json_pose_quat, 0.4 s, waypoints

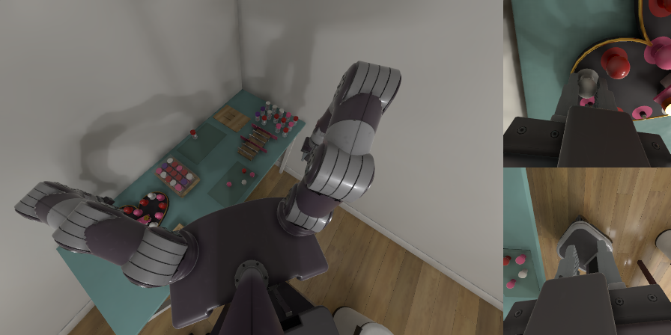R 297 -386 203, 0 0 -100, -65 -76 0, 28. L 376 571 39, 0 0 -100, -82 -58 0, 25. Base. Head -17 63. Camera 2 -18 888, 43 -13 -89, -30 -95 0
{"right": {"position": [0.297, -0.386, 0.203], "rotation": [0.000, 0.939, -0.343, -0.002], "gripper": 0.028}, "left": {"position": [0.376, 0.571, 0.039], "rotation": [0.000, -0.888, 0.459, -0.001], "gripper": 0.025}, "base": [0.000, 0.000, 0.000], "head": [-0.302, 1.101]}

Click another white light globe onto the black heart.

{"right": {"position": [0.297, -0.385, 0.204], "rotation": [-0.001, 0.939, -0.343, -0.002]}, "left": {"position": [0.376, 0.571, 0.040], "rotation": [-0.001, -0.888, 0.459, -0.001], "gripper": 0.000}}
